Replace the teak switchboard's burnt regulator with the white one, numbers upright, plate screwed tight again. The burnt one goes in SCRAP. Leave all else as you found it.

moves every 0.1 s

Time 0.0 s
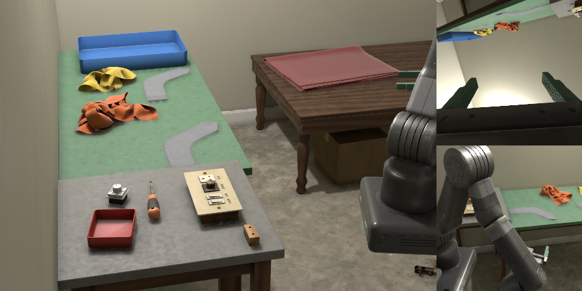C528 R632688716405511530469494405110e656600663

R499500499
B503501505
R499499499 B510504519
B518507536
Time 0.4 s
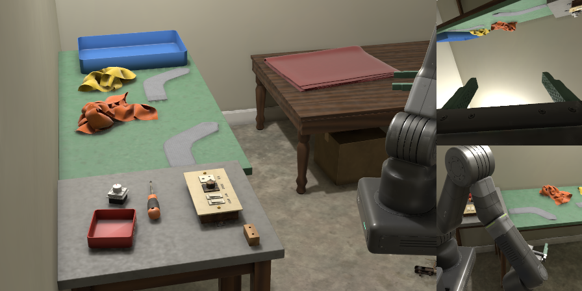C528 R626688715404510526473494404110e653600664

B526511550
B531513559
B532513562
B529512558
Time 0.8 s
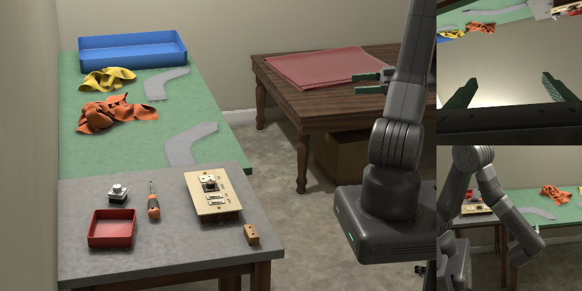C528 R593688707401511509491494401110e630600662

B524510549
B517507535
B508504517
hold
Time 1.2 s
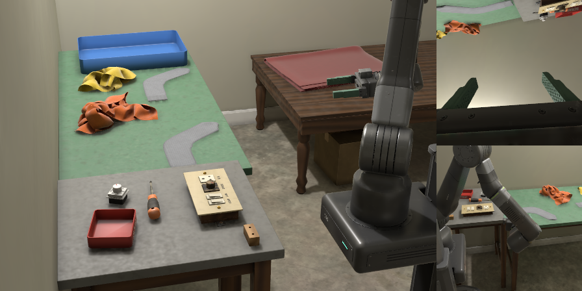C528 R578688701401511500500494400110e617600658

hold
hold
hold
hold
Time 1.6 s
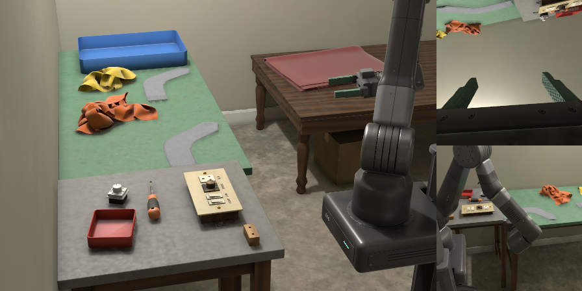C528 R579688701401511500499494400110e617600658

R499503499e500503500
R499509499e500510500
R499517499e500518501
R499523498e501523503
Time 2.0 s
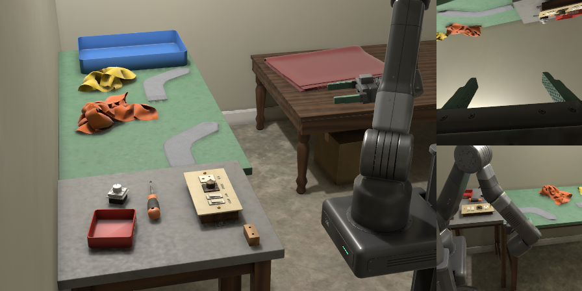C528 R579694701401511500499494400110e617604659

R500525499e501524504
R500522499e501522502
R499520499e500520500
R499519498e500520500
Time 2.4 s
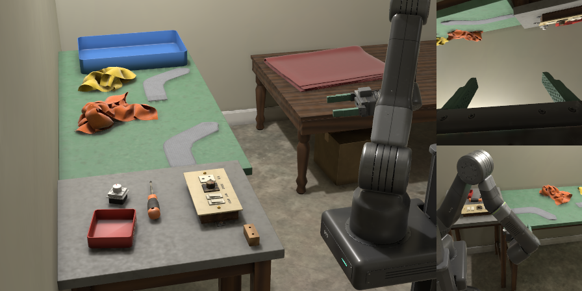C528 R579705701401511500499494400110e618614660

R499516499e499518498
R499510499e499514495
hold
hold
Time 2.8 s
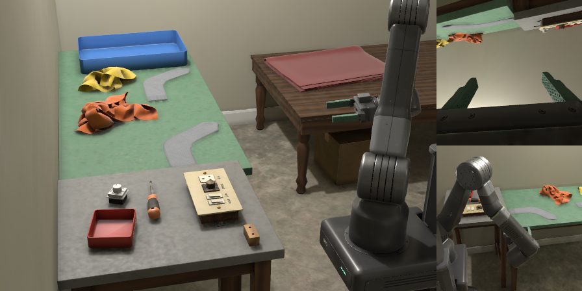C528 R579708701401511500499494400110e617620658

hold
hold
hold
R477507483508489493460
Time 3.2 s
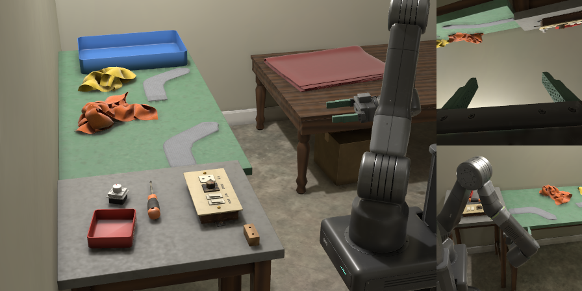C528 R578709700401512498501496400110e617620658

R455514467517478486460
R449516459522472483460
R455516457525470484500
R462516456527467487461
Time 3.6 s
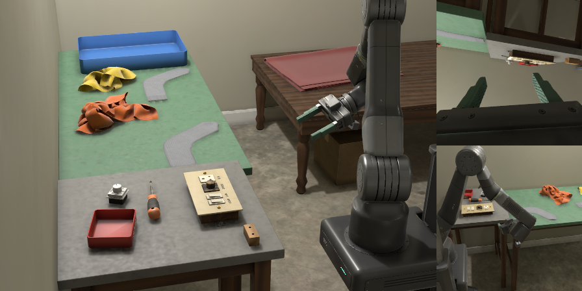C528 R556716683416542467546523414070e599614652

R468515457528465489500
R474513461529464491500
R479511464528463493500
R483508468527462496500
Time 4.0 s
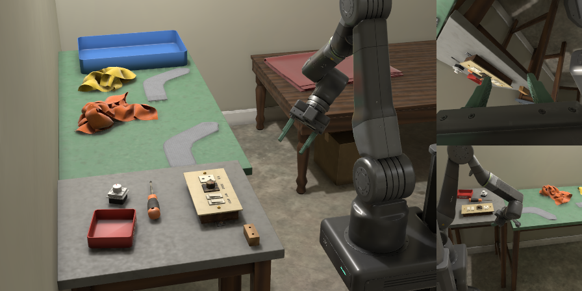C528 R545722667448570452585541468060e584608639

R485505472527462498500
R486503476526461500500
R486501479525461501500
R485498482524460502500
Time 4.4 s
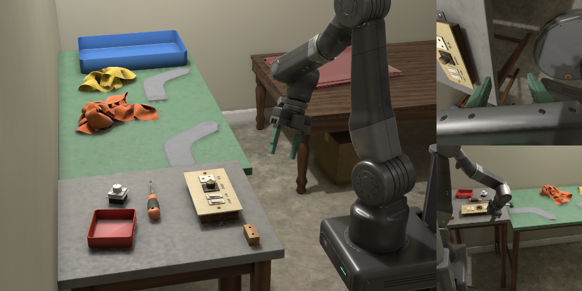C528 R538723657476589461583540539060e579603623

R483495484523460504500
R482493485522460505500
R480491484522459505500
R477489483521459506500
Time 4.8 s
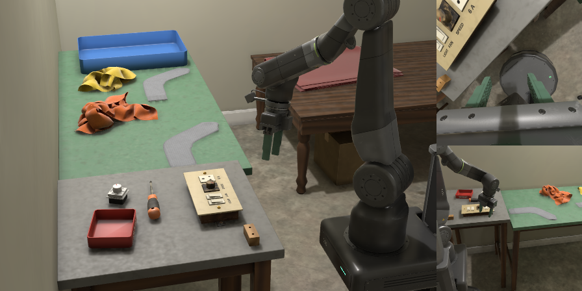C528 R529720650489598483538520590060e581601610

R475486482520459507500
R474484481520459507500
R473482478520460507500
R475482477517463507500
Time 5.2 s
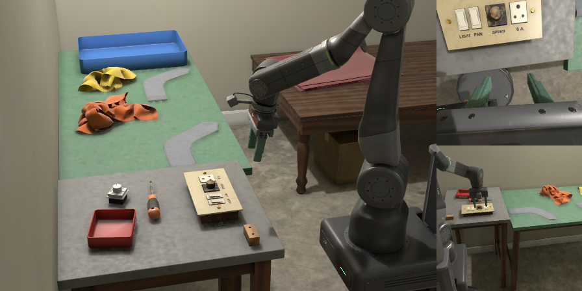C528 R517712642483598505476491597060e589599601

R479485479513469506500
R487491487508481504500
R494496494503492502500
hold
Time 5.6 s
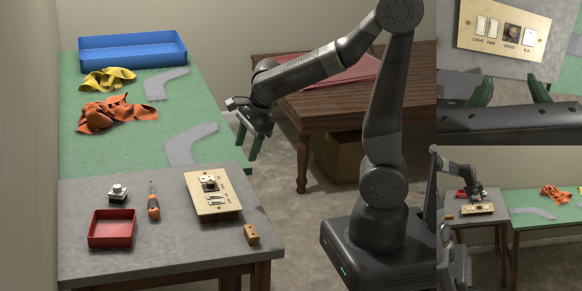C528 R511709637476597511453479586060e594599599

R500499500500500501500
hold
hold
R478505494502488496500
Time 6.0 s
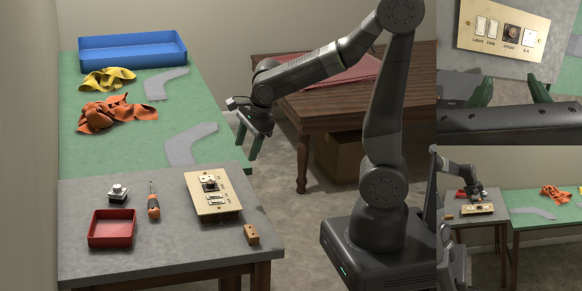C528 R511709637476597511451479585060e594599599

R456510489504476493500
R447513487505472492500
R450511487505472492500
R452510488505473493500
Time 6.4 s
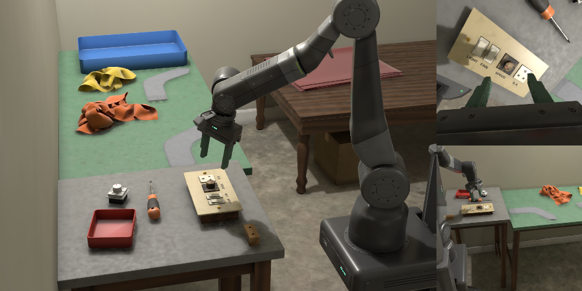C528 R488714632485598509418482555060e571602601

R453510488504474493500
R454510488503475493500
R455510489502476494500
R457509489501476494500
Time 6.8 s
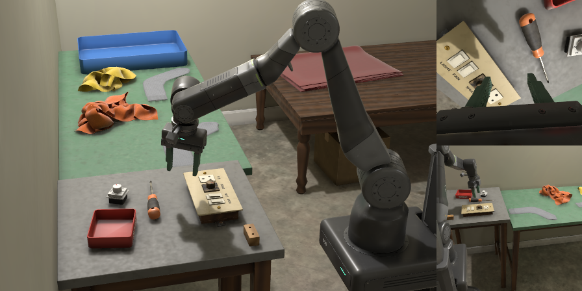C528 R467719628493599509402491519060e549610601

R458508489501477494500
R460508490501478495500
R464508491501481495500
R477504494501488497500
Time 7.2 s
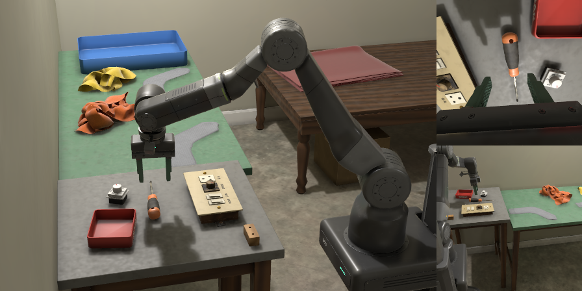C528 R449723624499600509401500488060e532620600

R491501498500494499500
R499499500
hold
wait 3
R502498499
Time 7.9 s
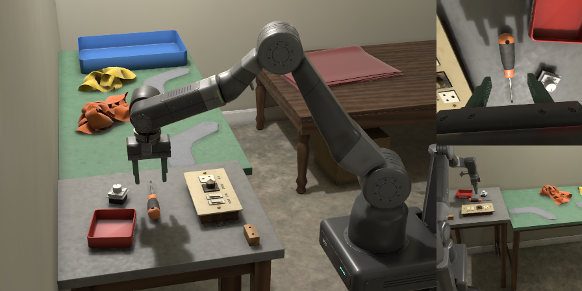C528 R448723624499600508401500485060e529622600

hold
hold
hold
R503515491
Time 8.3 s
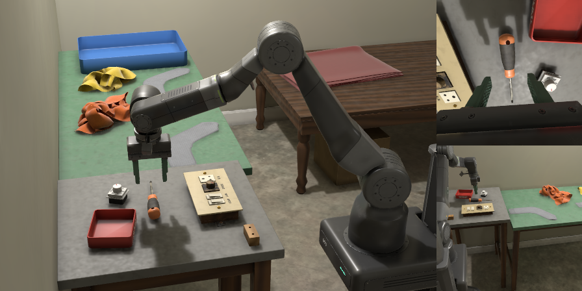C528 R448723623499600508401500485060e530622600

R505530483501501501500
R505534482
R505531485
R503526492
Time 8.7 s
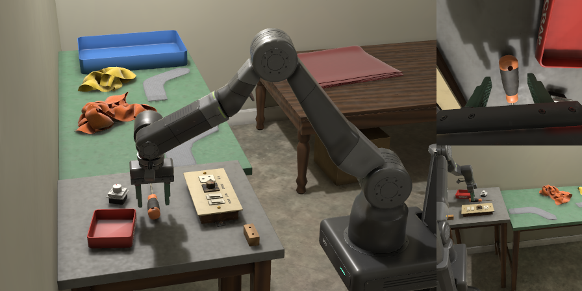C528 R450738616499600509401500486060e526625596

R502520497
R501511500
R501503500
hold
R501499500500500500460
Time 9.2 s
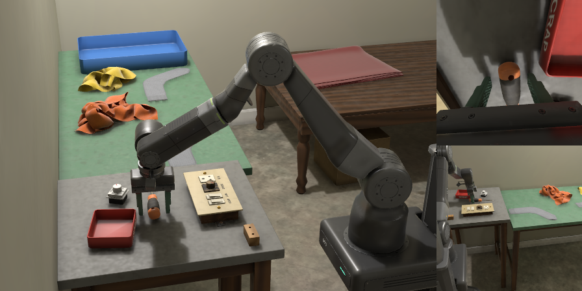C528 R450742616498600509401500486060e523627596

R501499500500500500460
R501499500500500500460
R501499500500500500460
R501499500500500500463
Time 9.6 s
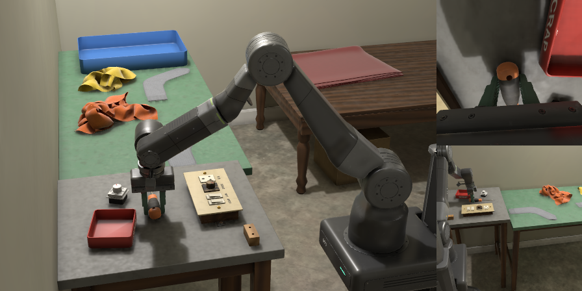C528 R450742616499600509401500486032e523627596

hold
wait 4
R501477500
R500456500
R500449500500502501500
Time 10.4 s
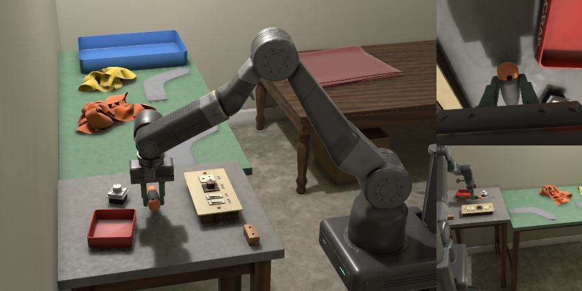C528 R450733616499600509401500486032e527624596

R499456500499506501500
R496466500497513502500
R494477500495520503500
R492485501494525504500
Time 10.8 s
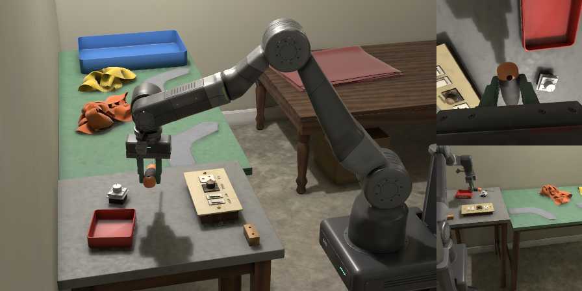C528 R448718616497600505400496506032e533620597

R491490502493528505500
R490492502493530505500
R490492502493530505500
R490492501493530505500
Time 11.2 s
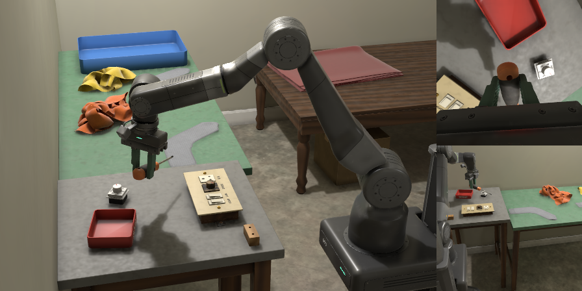C528 R444714617490599498413492549032e533619600

R490492502493530505500
R490492502493530505500
R489491502493530505500
R490492503493529504500
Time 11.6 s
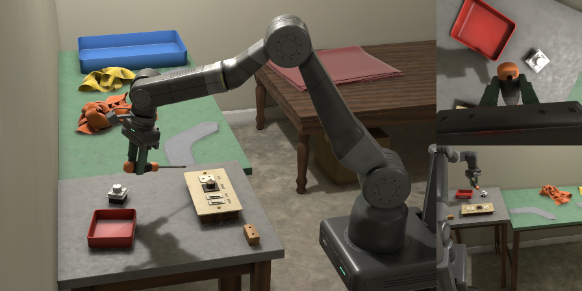C528 R438711618480598494446494584032e534619601

R491495503493527504500
R492505502495522504500
R494516501497515503500
R496527500498508501500
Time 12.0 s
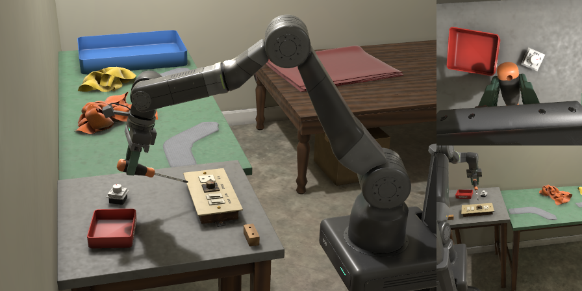C528 R434713619472596494477499597032e533619602

R498531499
R499521499
R500508499
R501501500
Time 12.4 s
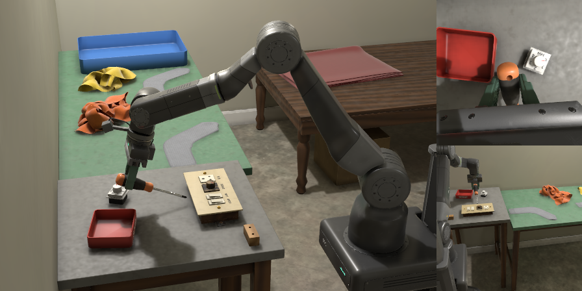C528 R433723619472596494479500598032e529623602

hold
hold
hold
R508498501500500501507
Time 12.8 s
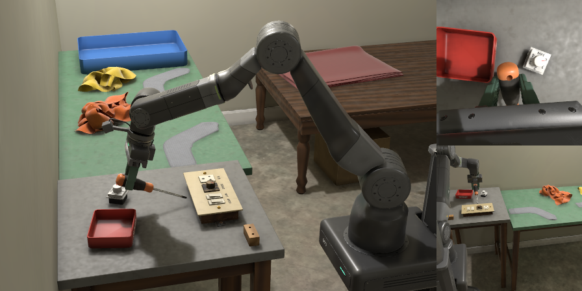C528 R434723619472596494479500598032e529623602

R514498502
R515495502
R512494502501500498500
R511488502501500497500
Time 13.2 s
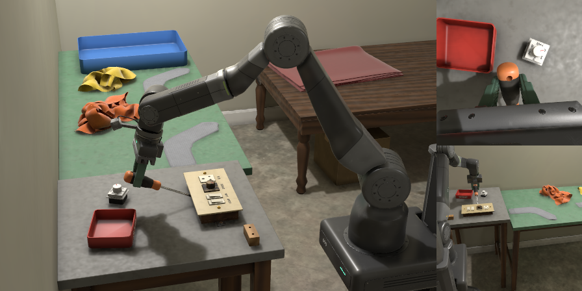C528 R439721620473596494479500598033e533619602

R512484502501500496500
R514480503501500495500
R516479504501500494500
R519479505502500494507
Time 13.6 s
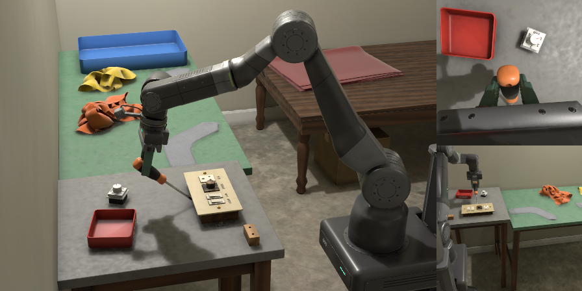C528 R445713622480598496479500598032e538616602

R520479504502500494500
R523479504502500493500
R525480506502500492500
R526483506502500493500
